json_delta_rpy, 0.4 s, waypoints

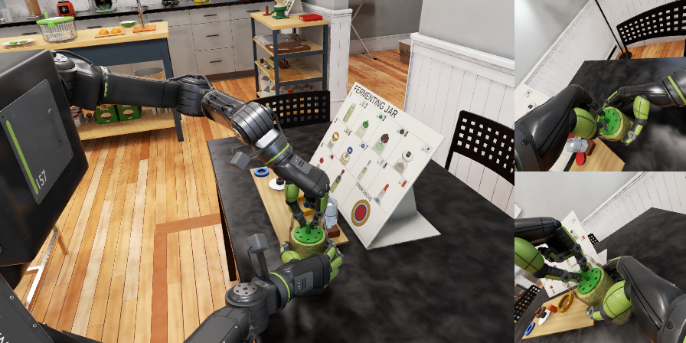R 520 20 90, 17 95 -27, 98 -17 0, 70, tips 15 5 124, 21 90 126, 4 91 125, -13 91 122, -28 87 109. L 523 20 151, 4 -4 -100, -87 49 -5, 0, tips 15 -35 124, 16 -55 125, 7 -45 63, -10 -42 56, -22 -41 51. Base. Camera 390 -559 610, 6 87 -50, 99 -10 -7

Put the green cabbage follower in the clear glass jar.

{"right": {"position": {"x": 0.0, "y": -0.2, "z": -0.1}, "rotation": {"roll": 0.0, "pitch": 0.1, "yaw": 0.0}, "grip": 0.58, "thumb": {"thumb_x": 0.1, "thumb_y": 12.7, "thumb_z": -0.1}, "index": {"index_x": -0.1, "index_y": -6.2, "index_z": 0.4}, "middle": {"middle_x": 0.0, "middle_y": -5.1, "middle_z": -0.2}, "ring": {"ring_x": 0.0, "ring_y": -2.7, "ring_z": 0.4}, "little": {"little_x": 0.0, "little_y": 0.9, "little_z": 0.0}}, "left": {"position": {"x": -0.2, "y": -0.4, "z": 1.2}, "rotation": {"roll": 0.0, "pitch": 0.1, "yaw": 1.3}, "grip": 0.03, "thumb": {"thumb_x": -0.3, "thumb_y": 2.5, "thumb_z": 0.4}, "index": {"index_x": -0.9, "index_y": -3.2, "index_z": 0.1}, "middle": {"middle_x": 0.0, "middle_y": 0.0, "middle_z": -0.2}, "ring": {"ring_x": 0.0, "ring_y": 0.8, "ring_z": -0.2}, "little": {"little_x": 0.5, "little_y": 0.4, "little_z": 0.3}}, "base": {"forward": 0.0, "left": 0.2, "turn_left": 0.0}}
